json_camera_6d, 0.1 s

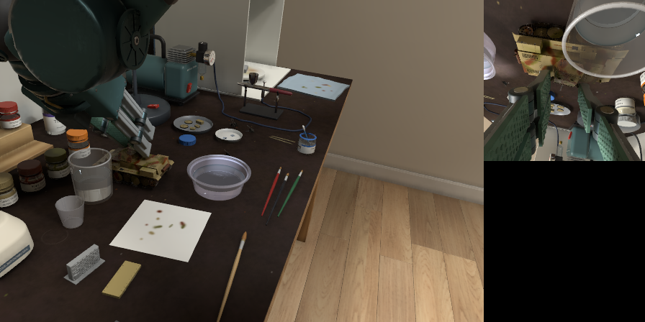R -201 -44 687, 18 36 92, -98 -5 21, 37. Camera 389, 8 -87 -48
{"arm": {"position": [-0.201, -0.044, 0.687], "rotation": [-0.117, 0.933, -0.341, -0.977, -0.045, 0.211], "gripper": 0.037}}

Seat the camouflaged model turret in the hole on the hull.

{"arm": {"position": [-0.201, -0.044, 0.686], "rotation": [-0.117, 0.933, -0.341, -0.977, -0.045, 0.210], "gripper": 0.050}}
